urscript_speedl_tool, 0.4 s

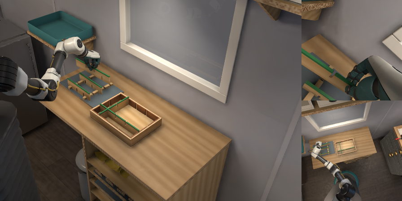R -291 1005 1555, 3 100 3, 64 -4 76, 1, tips 15 39 125, 23 55 125, 6 55 125, -10 43 56, -22 42 51. Base. Camera 1974, 2 62 79, 100 -3 0

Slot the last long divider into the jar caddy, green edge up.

speedl(in_tool([0.000, -0.001, 0.000, 0.00, 0.00, 0.00]), a=5)
rq_move(255)
set_thumb([0.000, 0.000, 0.000])
set_index([0.000, 0.000, 0.000])
set_middle([0.000, 0.000, 0.000])
set_ring([0.000, 0.000, 0.000])
set_little([0.000, 0.000, 0.000])
set_base([-0.114, -0.123, 0.310])
